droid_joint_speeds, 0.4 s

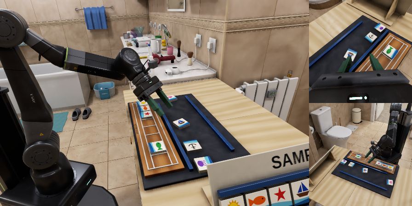R joints -41 11 102 -47 51 81, 511 166 96, 66 -18 -73, -26 -97 0, 56. Torso joints 208. Base. Camera 663 -418 430, -28 85 -45, 96 28 -6

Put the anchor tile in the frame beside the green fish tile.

[0.66, 0.02, -0.17, 1.07, -0.77, -2.06, 0.49, 0.000, 0.000, 0.000, 0.000]
